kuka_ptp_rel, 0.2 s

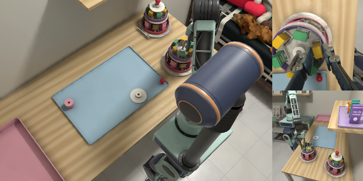R joints 38 39 -15 103 14 39 19, 352 -377 168, 0 -1 -100, -98 -17 0, 27. Torso joints 441. Base. Camera -136 499 1374, 36 -34 -87, -66 -75 2

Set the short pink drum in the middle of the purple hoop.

PTP_REL {A1 -0.86, A2 -2.46, A3 -0.82, A4 0.13, A5 -0.75, A6 2.31, A7 0.74}
